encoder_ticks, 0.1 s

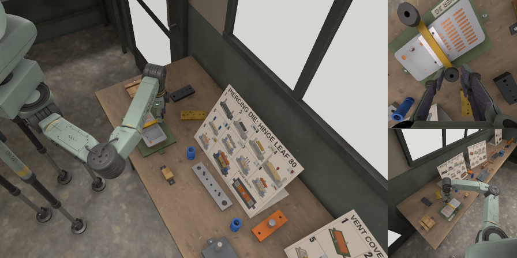R joints 29 96 -78 115 -79 98 -104, 605 211 897, 0 0 -100, -20 98 0, 37. Torso joints 618. Base. Camera 906 -502 1892, -12 56 -82, 97 24 3
2376,3143,1165,3356,1147,3168,866,37,618,0,0,2048

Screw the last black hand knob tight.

2377,3145,1165,3355,1150,3170,530,37,617,0,0,2048
